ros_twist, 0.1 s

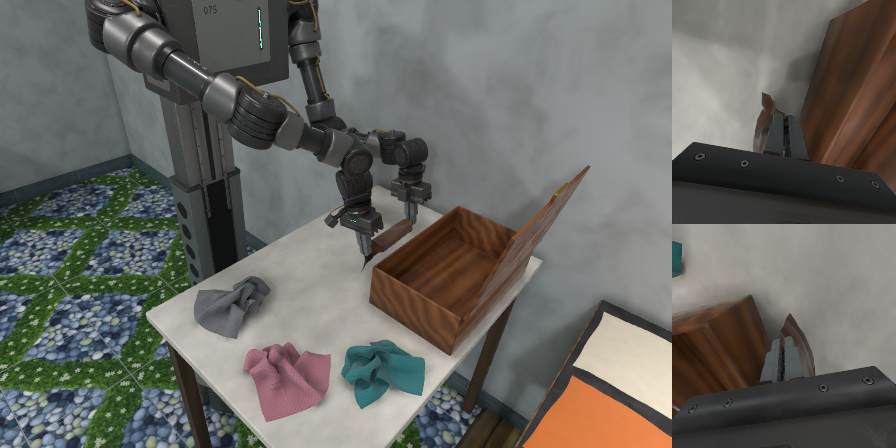R 547 71 110, 18 12 -98, -98 1 -18, 5. L 547 280 110, 17 0 -98, 98 0 17, 4. Base. Camera 1098 -664 822, -55 61 -57, 72 69 4

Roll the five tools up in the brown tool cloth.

right_twist: {linear: {x: -0.009, y: -0.005, z: -0.045}, angular: {x: 0.00, y: 0.00, z: 0.00}}
right_gripper: {position: 0.006}
left_twist: {linear: {x: -0.008, y: -0.005, z: -0.045}, angular: {x: 0.00, y: 0.00, z: 0.00}}
left_gripper: {position: 0.000}
cmd_vel: {linear: {x: 0.000, y: 0.000}, angular: {z: 0.00}}
